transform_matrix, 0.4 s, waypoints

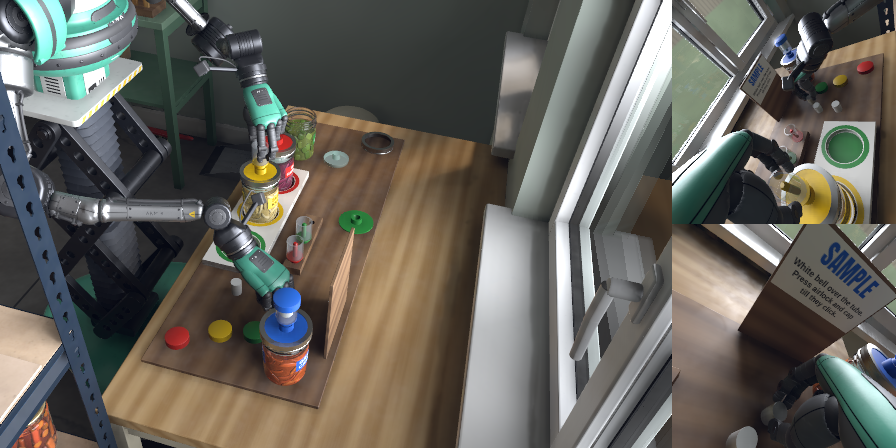R 548 -305 43, 5 -1 -100, 96 -26 5, 17, tips 15 30 124, 24 62 125, 7 62 126, -10 40 66, -21 39 59. L 419 -29 197, 0 0 -100, -70 71 0, 33, tips 15 -23 124, 25 -70 126, 6 -71 125, -10 -43 56, -22 -41 51. Base. Camera 806 -1078 963, -14 74 -65, 97 25 7
right matrix: 0.260 0.964 0.050 0.548 0.966 -0.259 -0.010 -0.305 0.003 0.051 -0.999 0.043; gripper: 0.017; thumb: 0.015 0.030 0.124; index: 0.024 0.062 0.125; middle: 0.007 0.062 0.126; ring: -0.010 0.040 0.066; little: -0.021 0.039 0.059
left matrix: -0.712 -0.702 0.001 0.419 -0.702 0.712 -0.002 -0.029 0.000 -0.002 -1.000 0.197; gripper: 0.033; thumb: 0.015 -0.023 0.124; index: 0.025 -0.070 0.126; middle: 0.006 -0.071 0.125; ring: -0.010 -0.043 0.056; little: -0.022 -0.041 0.051
base: 0.000 0.000 0.000

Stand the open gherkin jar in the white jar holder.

right matrix: 0.260 0.964 0.050 0.548 0.966 -0.259 -0.010 -0.305 0.003 0.051 -0.999 0.046; gripper: 0.000; thumb: 0.016 0.044 0.120; index: 0.023 0.056 0.123; middle: 0.006 0.055 0.122; ring: -0.010 0.040 0.061; little: -0.020 0.039 0.055
left matrix: -0.700 -0.715 0.001 0.420 -0.715 0.700 -0.002 -0.020 0.000 -0.002 -1.000 0.235; gripper: 0.062; thumb: 0.015 -0.007 0.124; index: 0.024 -0.087 0.126; middle: 0.006 -0.088 0.125; ring: -0.010 -0.041 0.062; little: -0.021 -0.040 0.056
